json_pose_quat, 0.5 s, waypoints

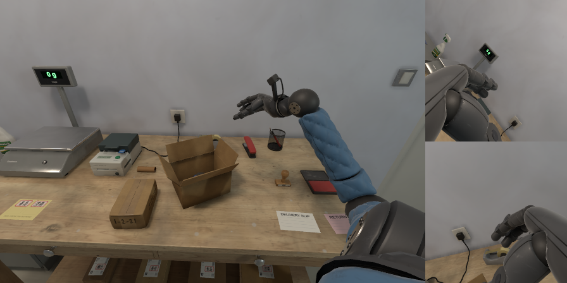R 495 -547 325, 75 40 -52, 50 -86 6, 67, tips 17 4 124, 27 86 125, 6 88 125, -16 88 121. L 469 54 485, 21 -96 -15, -98 -22 -1, 96, tips 17 13 122, 29 -106 124, 6 -107 125, -18 -107 121. Camera 109 -63 559, 64 -59 -50, -68 -74 0
{"right": {"position": [0.495, -0.547, 0.325], "rotation": [0.102, -0.839, -0.239, -0.477], "gripper": 0.067, "thumb": [0.017, 0.004, 0.124], "index": [0.027, 0.086, 0.125], "middle": [0.006, 0.088, 0.125], "ring": [-0.016, 0.088, 0.121]}, "left": {"position": [0.469, 0.054, 0.485], "rotation": [0.406, 0.591, -0.477, 0.509], "gripper": 0.096, "thumb": [0.017, 0.013, 0.122], "index": [0.029, -0.106, 0.124], "middle": [0.006, -0.107, 0.125], "ring": [-0.018, -0.107, 0.121]}}

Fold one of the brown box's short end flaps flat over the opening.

{"right": {"position": [0.516, -0.569, 0.233], "rotation": [0.144, -0.853, -0.328, -0.379], "gripper": 0.053, "thumb": [0.017, 0.009, 0.124], "index": [0.027, 0.077, 0.125], "middle": [0.006, 0.079, 0.125], "ring": [-0.016, 0.078, 0.121]}, "left": {"position": [0.469, 0.055, 0.485], "rotation": [0.406, 0.591, -0.476, 0.508]}}
